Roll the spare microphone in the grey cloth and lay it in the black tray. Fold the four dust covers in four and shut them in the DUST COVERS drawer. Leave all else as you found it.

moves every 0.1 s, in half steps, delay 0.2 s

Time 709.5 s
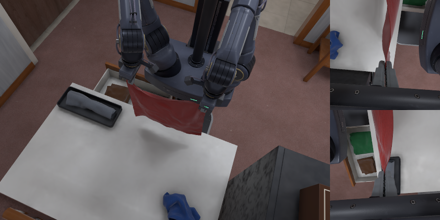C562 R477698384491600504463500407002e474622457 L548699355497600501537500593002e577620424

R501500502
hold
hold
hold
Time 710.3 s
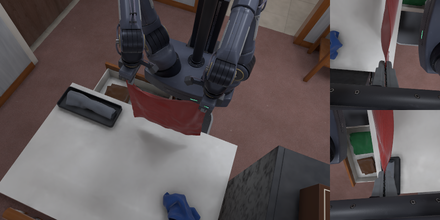C562 R477698383491600504463500407002e474622457 L548700355497600501537500593002e577620424

hold
hold
hold
hold
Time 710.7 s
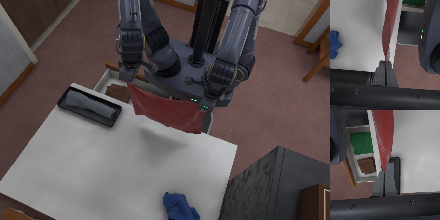C562 R477698383491600504463500407002e474622457 L548700355497600501537500593002e577620424

hold
hold
hold
R491524506502498499500 L493528505503500497500e457510504
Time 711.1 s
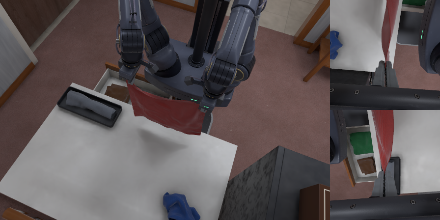C562 R477698383491600504463500407002e474622457 L548700355497600501537500593002e577620424

R480550510505498496500 L486558508504500494500e414524506
R476562509506500493500 L483570507505500491500e396534504
R483556505506500493500 L487564505504500494500e403538499
R489550494505500496500 L491554495505500496500e416536488
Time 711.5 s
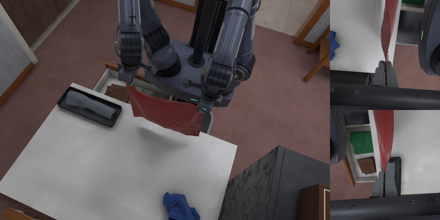C562 R474704385493600506463503407002e475621455 L546707356500600503537497593002e564624425

R491546482507500497500 L494550485507500497500e428532470
R489544468507500497500 L491544471507500497500e442528452
R486540458507500497500 L487540460507500497500
R484538453506500498500e527506410 L484536455507500497500
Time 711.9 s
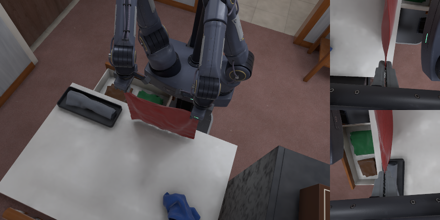C562 R471715382496599511463509407002e479620443 L543718354503600508537491593002e548631420

R483538451506500498500e524512409 L482538455507500497500
R482540449506500498500 L482538455506500500500
R481540452506500498500 L482540455506500500500
R480540450506500498500 L484538453506500498500
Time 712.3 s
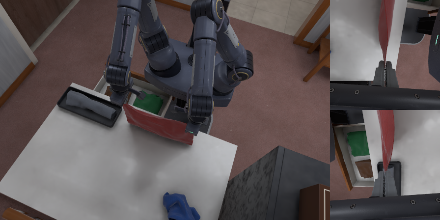C562 R468723372498599516463514408002e484622424 L540727344506599513537485592002e540636406

R480540448506500498500 L483540451506500498500
R480540448507500497500 L480538450506500498500
R480540448506500498500 L480538448506500498500
R481540445506500498500 L480538450506500498500
